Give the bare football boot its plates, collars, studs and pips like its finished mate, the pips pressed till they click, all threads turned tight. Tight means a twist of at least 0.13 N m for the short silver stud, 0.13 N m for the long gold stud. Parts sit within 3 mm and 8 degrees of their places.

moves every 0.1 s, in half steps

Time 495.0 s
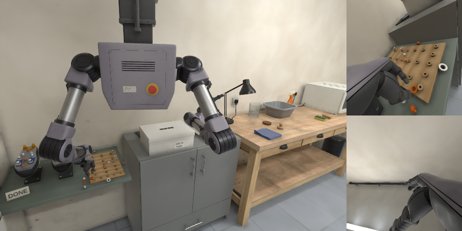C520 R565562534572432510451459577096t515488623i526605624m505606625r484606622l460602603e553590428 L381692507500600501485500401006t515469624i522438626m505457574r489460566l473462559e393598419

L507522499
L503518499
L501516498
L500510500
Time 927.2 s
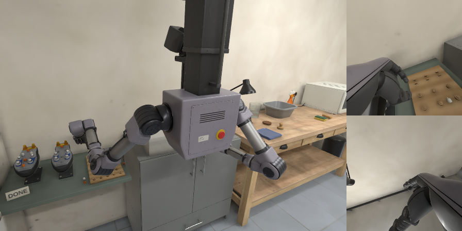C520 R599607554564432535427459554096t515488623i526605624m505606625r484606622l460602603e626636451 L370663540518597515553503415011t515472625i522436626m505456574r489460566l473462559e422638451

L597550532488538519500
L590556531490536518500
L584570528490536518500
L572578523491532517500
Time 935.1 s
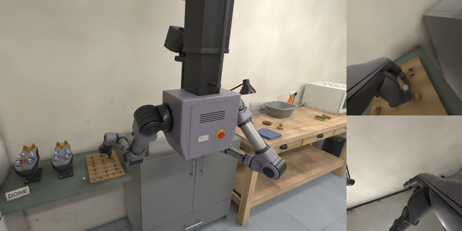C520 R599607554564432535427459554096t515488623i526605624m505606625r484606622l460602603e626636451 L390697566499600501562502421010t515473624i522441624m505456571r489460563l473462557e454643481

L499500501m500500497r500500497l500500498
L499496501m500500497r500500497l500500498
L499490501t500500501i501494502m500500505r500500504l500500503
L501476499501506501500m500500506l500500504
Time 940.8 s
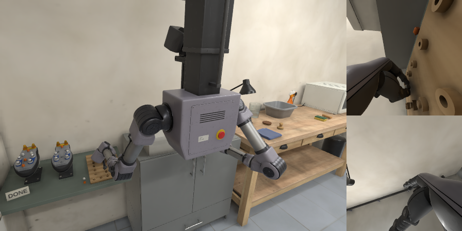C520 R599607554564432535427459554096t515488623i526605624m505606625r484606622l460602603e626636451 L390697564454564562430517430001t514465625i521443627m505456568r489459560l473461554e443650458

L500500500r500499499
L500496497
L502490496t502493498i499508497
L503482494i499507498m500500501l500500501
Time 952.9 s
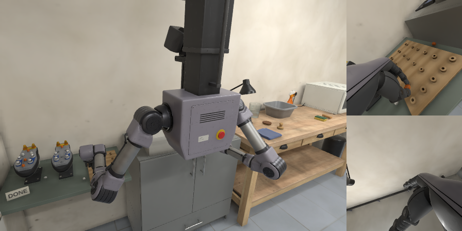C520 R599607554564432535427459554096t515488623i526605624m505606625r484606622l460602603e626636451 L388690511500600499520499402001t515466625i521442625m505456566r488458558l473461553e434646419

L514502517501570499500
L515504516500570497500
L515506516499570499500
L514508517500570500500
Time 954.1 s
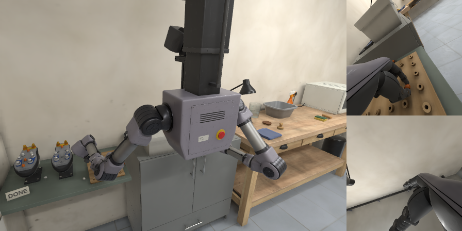C520 R599607554564432535427459554096t515488623i526605624m505606625r484606622l460602603e626636451 L394697518500600499423500437001t515466625i521442625m505456566r488458558l473461553e428643448

hold
L500502500
hold
hold
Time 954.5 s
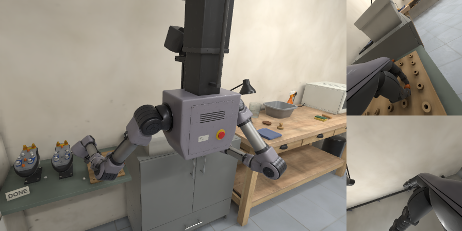C520 R599607554564432535427459554096t515488623i526605624m505606625r484606622l460602603e626636451 L394697518500600499423500437001t515466625i521442625m505456566r488458558l473461553e428643448

Lt501495499i500505499
Lt500498500i500502500
Lt500501500i500500499
Li500499500
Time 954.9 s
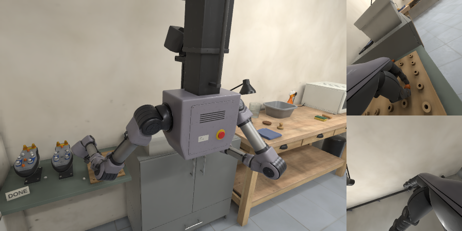C520 R599607554564432535427459554096t515488623i526605624m505606625r484606622l460602603e626636451 L394697518500600499423500436003t515467625i521442626m505456566r488458558l473461553e428643448

Lt500501500
Lt500501500i500499500
Lt500504500i500497500
Lt500506500i500494500m500500502r500501502l500501502
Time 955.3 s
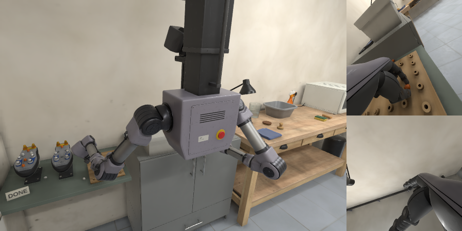C520 R599607554564432535427459554096t515488623i526605624m505606625r484606622l460602603e626636451 L394697518500600499423500436004t515467625i522440626m505456566r488458558l473461553e428643448

Lt500506500i500495500m500500505r500501505l500501504
Lm500500506r500501505l500501504
Li500498500m500500505r500500504l500501503
Lm500500503r500500503l500500502
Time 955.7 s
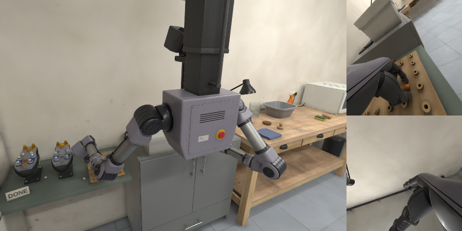C520 R599607554564432535427459554096t515488623i526605624m505606625r484606622l460602603e626636451 L394697518500600499423500436012t515473624i522436625m505457572r489460564l473462558e428643448

L501498499l500500502
L501492499m500500501
L499484499503500500500t501496499i500503499
L497472500514504500500t501493499i500506499m500500497r500500497l500500498
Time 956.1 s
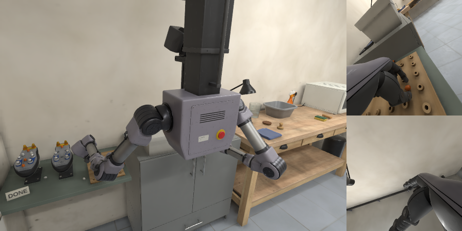C520 R599607554564432535427459554096t515488623i526605624m505606625r484606622l460602603e626636451 L394696518500600500423500437012t515473624i522435625m505457574r489460566l473462560e427643447

L497462500528510504500t500498500i500501500m500500501r500501500l500501500
L500456497545516507500t500496499i500503499m500500499r500500499l500500499
L507452496558520509500t499503501i500497501m500500502r500500502l500500501
L514450495565518510500
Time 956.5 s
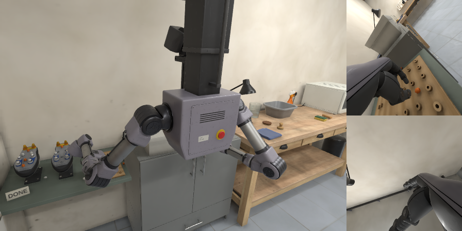C520 R599607554564432535426459554096t515488623i526605624m505606625r484606622l460602603e626636452 L394688518497597524417512445005t515468624i522439624m505457573r489460565l473463559e423640431

L518448496565514510500
L520444495565506513500t500501500
L519442493566498517500
L513450485560486520500
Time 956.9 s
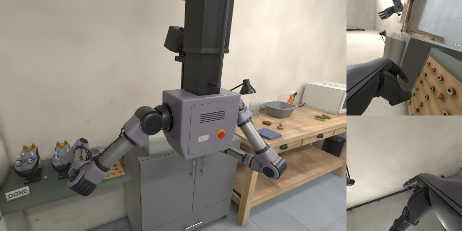C520 R599607554564432535426459554096t515488623i526605624m505606625r484606622l460602603e626636452 L398674519490571570411526462010t515471625i522436626m505457574r489460566l473463559e417628409

L505464479549474523500
L496486479532470522500
L491506479515472519500
L492516483507480513500
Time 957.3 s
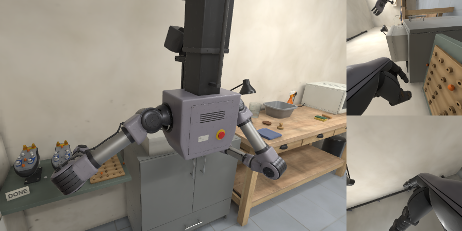C520 R599607554564432535427459554096t515488623i526605624m505606625r484606622l460602603e626636451 L397669515468550581415523452010t515471624i522436626m505457574r489460566l473463559e413614396

L497516489503486509500
L499510493
hold
L499500501
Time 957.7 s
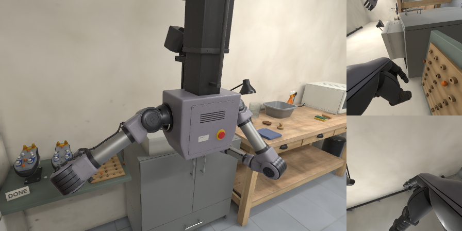C520 R599607554564432535427459554096t515488623i526605624m505606625r484606622l460602603e626636451 L396671513459547578419520446010t515471624i522436626m505457574r489460566l473463559e414613394

hold
hold
hold
hold
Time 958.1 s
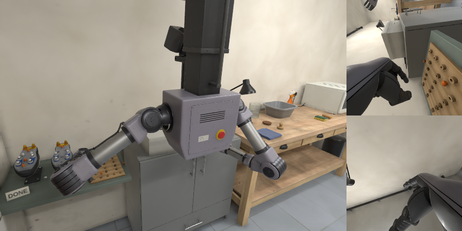C520 R599607554564432535427459554096t515488623i526605624m505606625r484606622l460602603e626636451 L396671513459547578418520446010t515471624i522436626m505457574r489460566l473463559e414613394

L500524500
L500550500501502501500
L501560501501504501500
L499558501500504500500
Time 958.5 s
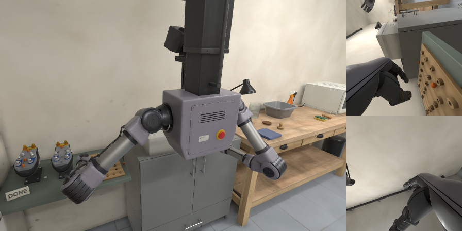C520 R600607554564432535427459554096t515488623i526605624m505606625r484606622l460602603e626636451 L396681514460546580417520447010t515471624i522436626m505457574r489460566l473463559e420623396

L494556503
L496556504500502500500
L497558506500504500500
L497552508
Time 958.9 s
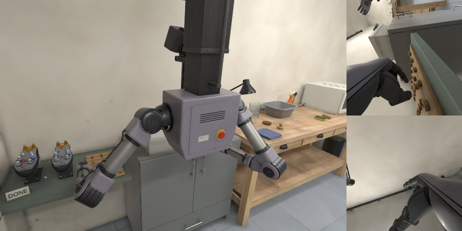C520 R599607554564432535427459554096t515488623i526605624m505606625r484606622l460602603e626636451 L395693515462546581416520450010t515471624i522436626m505457574r489460566l473463559e427635402

L497536508500502500500
L497520506
L497512503
L499508501
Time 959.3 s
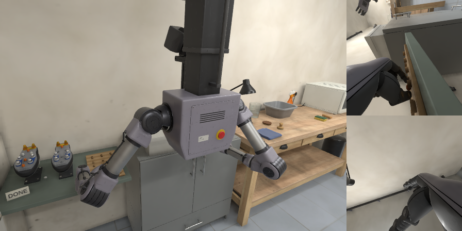C520 R599607554564432535427459554096t515488623i526605624m505606625r484606622l460602603e626636451 L395697516463545581416520450010t515471624i522436626m505457574r489460566l473463559e430639407

L499504501
hold
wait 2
Lt500496500i499504500
Lt500495500i499506500
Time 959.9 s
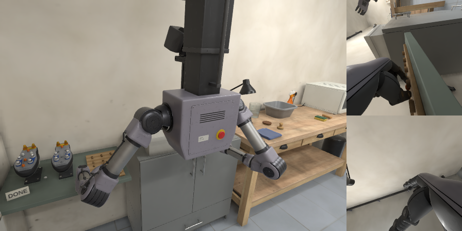C520 R599607554564432535427459554096t515488623i526605624m505606625r484606622l460602603e626636451 L395698516463545581416520450007t515469624i522438626m505457574r489460566l473463559e430639407

Lt500495500i499506500
Lt500495500i499506500
Lt500499499i500502499
Lt501495498i500506497m500500498r500500499l500500499
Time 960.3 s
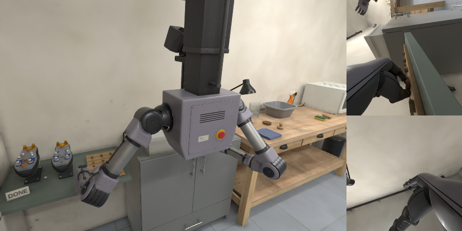C520 R599607554564432535427459554096t515488623i526605624m505606625r484606622l460602603e626636451 L395698516463546581416520450003t514467624i521442626m505457574r489460566l473463559e430639407

Lt501494498i499507497m500500497r500500497l500500497
Lm500500497
Li499505499m500500497r500500497l500500497
Lm500500497r500500497
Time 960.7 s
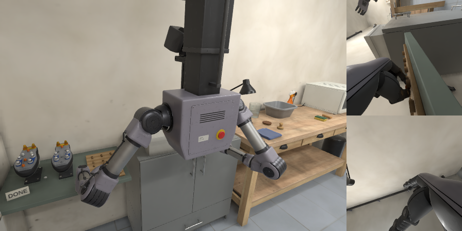C520 R599607554564432535427459554096t515488623i526605624m505606625r484606622l460602603e626636451 L395698516463546581416520450002t514466624i521442626m505456570r489460562l473463556e430639407

Lm500500497l500499498
Lm500500497r500499498
L501498499
L503492497
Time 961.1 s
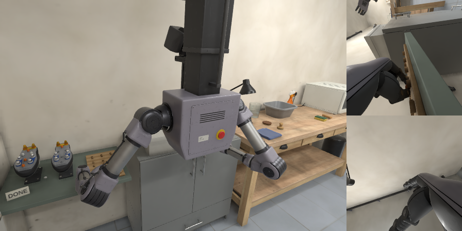C520 R599607554564432535427459554096t515488623i526605624m505606625r484606622l460602603e626636451 L395697516463545581416520450002t514466624i521442626m505456567r488459560l473462554e430639407

L503486494
L503472494499500499500
L503454497499502493500
L508430503495504483500
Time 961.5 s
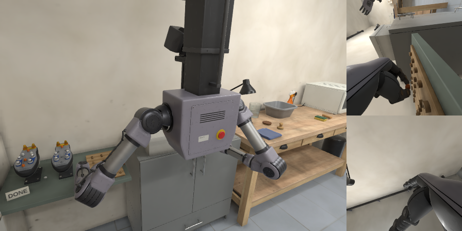C520 R599607554564432535427459554096t515488623i526605624m505606625r484606622l460602603e626636452 L396690515465548581416523450002t514466624i521442626m505456567r488459560l473462554e427635403

L515404507491504473500
L524396511484504463500
L522406509479504457500
L513422507474500455500
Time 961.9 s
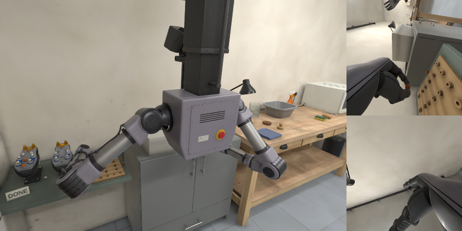C520 R599607554564432535426459554096t515488623i526605624m505606625r484606622l460602603e626636452 L400672516480563575422536449002t514466624i521442626m505456567r488459560l473462554e416620399

L496438507470496457500
L477448505467490457500
L459456503464482459500
L441462498464474462500
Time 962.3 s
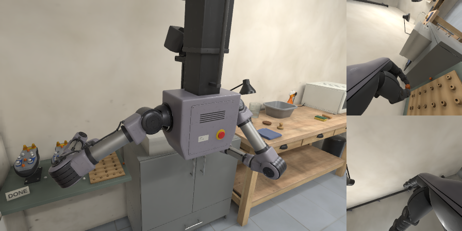C520 R599607554564432535427459554096t515488623i526605624m505606625r484606622l460602603e626636451 L397661517498582557439544434002t514466624i521442626m505456567r488459560l473462554e409612402

L427466495464468462500
L421470492466462464500
L415472492464456465500
L414474488467454468500
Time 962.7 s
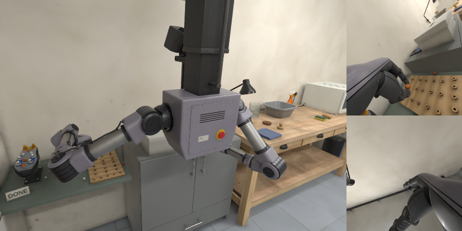C520 R599607554564432535427459554096t515488623i526605624m505606625r484606622l460602603e626636451 L378654514511594532476534409002t514466624i521442626m505456567r488459560l473462554e406610407

L414478485470450468500
L417484482474450470500t502495499i499506498m500499499r500499499l500499499
L423490482477448470500
L426494480480448470500
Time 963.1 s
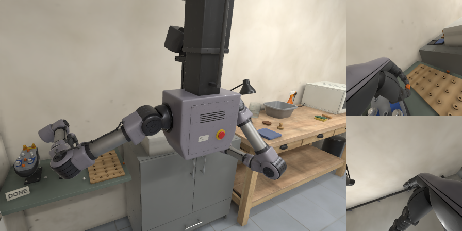C520 R599607554564432535427459554096t515488623i526605624m505606625r484606622l460602603e626636451 L361651509524595520518516403002t515466624i521442626m505456566r488458559l472461553e404611413

L427496478480446470500
L433502478482446470500
L438510479484446471500
L447516482487450474500
